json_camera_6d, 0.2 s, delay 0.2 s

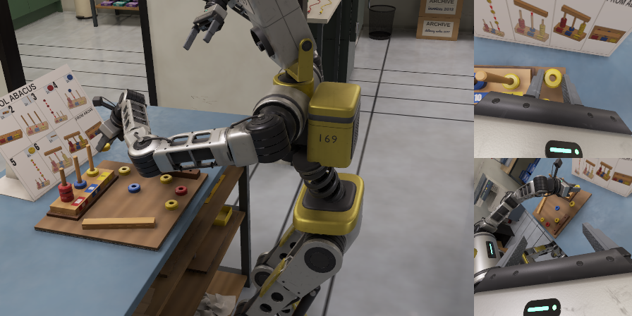R -125 -362 1765, -41 86 -32, -58 3 82, 110. L -405 -41 1730, -52 56 64, 47 -44 77, 35. Base. Camera 885, -3 -88 -48
{"right": {"position": [-0.125, -0.362, 1.765], "rotation": [-0.706, -0.518, -0.483, -0.578, 0.027, 0.816], "gripper": 0.110}, "left": {"position": [-0.405, -0.041, 1.730], "rotation": [-0.712, -0.702, 0.036, 0.469, -0.436, 0.768], "gripper": 0.035}, "base": [0.000, 0.000, 0.000]}

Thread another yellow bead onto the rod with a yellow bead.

{"right": {"position": [-0.125, -0.362, 1.765], "rotation": [-0.707, -0.517, -0.483, -0.577, 0.027, 0.816], "gripper": 0.110}, "left": {"position": [-0.419, -0.080, 1.658], "rotation": [-0.746, -0.666, -0.013, 0.388, -0.450, 0.804], "gripper": 0.025}, "base": [0.000, 0.000, 0.000]}
